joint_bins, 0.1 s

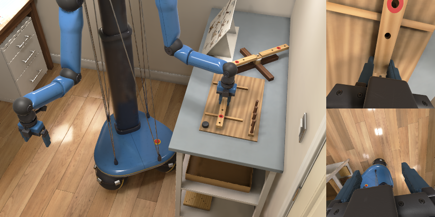R joints 45 12 101 0 -113 -7, 377 -513 950, 0 0 -100, -62 -79 0, 94. L joints 36 1 94 0 -95 -72, 373 430 833, 0 0 -100, -59 -81 0, 31. Torso joints 765. Base. Camera 1509 -334 2229, -64 23 -73, 36 93 -1

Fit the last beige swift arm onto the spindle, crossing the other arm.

128 128 128 128 128 128 255 126 131 127 128 126 130 0 128 128 128 128
